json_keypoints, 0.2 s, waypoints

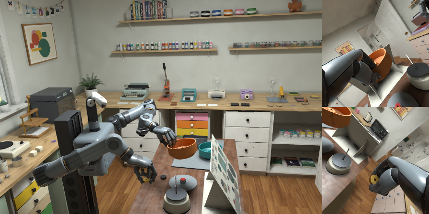R 441 -459 265, 12 -6 -99, 99 12 12, 22, tips 17 26 124, 25 66 125, 6 63 124, -14 43 56. L 502 -97 252, 48 -29 -83, -72 41 -56, 0, tips 18 -38 123, 24 -53 124, 6 -51 123, -13 -55 120. Base. Camera 688 -1488 943, -15 94 -31, 99 15 -5
{"right": {"points": [426.5, -451.8, 383.9, 420.4, -461.7, 262.6, 462.0, -456.8, 267.5], "thumb": [16.6, 25.8, 123.6], "index": [25.2, 65.7, 124.7], "middle": [5.6, 63.3, 124.3], "ring": [-13.6, 43.1, 56.0]}, "left": {"points": [444.0, -61.9, 351.3, 494.4, -93.0, 246.4, 508.8, -101.1, 257.6], "thumb": [17.5, -37.9, 122.5], "index": [24.0, -52.7, 124.4], "middle": [5.6, -51.4, 122.6], "ring": [-13.3, -55.2, 119.9]}, "base": [0.0, 0.0, 0.000]}

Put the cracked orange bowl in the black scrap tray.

{"right": {"points": [426.4, -451.2, 384.5, 427.7, -460.3, 264.1, 454.8, -457.1, 267.3], "thumb": [18.8, 41.9, 119.5], "index": [24.2, 54.8, 121.7], "middle": [5.6, 57.6, 122.2], "ring": [-13.5, 43.1, 56.0]}, "left": {"points": [447.3, -14.0, 344.0, 499.6, -38.9, 238.5, 514.9, -45.5, 249.5], "thumb": [25.1, -77.2, 99.0], "index": [22.1, -29.2, 112.1], "middle": [5.6, -42.8, 117.8], "ring": [-12.6, -50.9, 118.1]}}
